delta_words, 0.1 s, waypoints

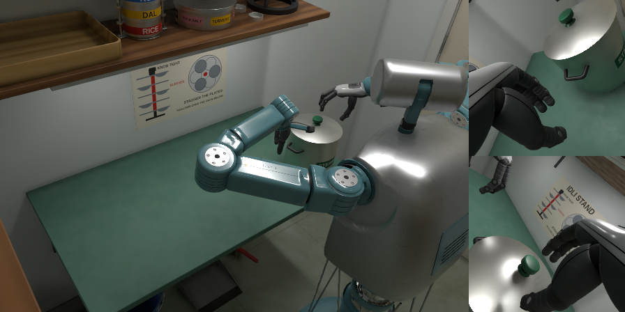R 388 767 1246, -32 95 6, -92 -33 22, 63, tips 15 6 124, 21 84 125, 4 84 125. L 194 800 1080, 0 100 0, -9 0 -100, 34, tips 15 -22 124, 21 -71 126, 4 -71 125. Base. Camera 1042, 4 62 78, 100 -6 0

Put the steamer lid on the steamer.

R right 9 up 3 away 1 tipaway 0 close 3t500504500i500500500m500500500 L right 0 tipaway 0 close 1t500501501i500500500m499500501 B500500500
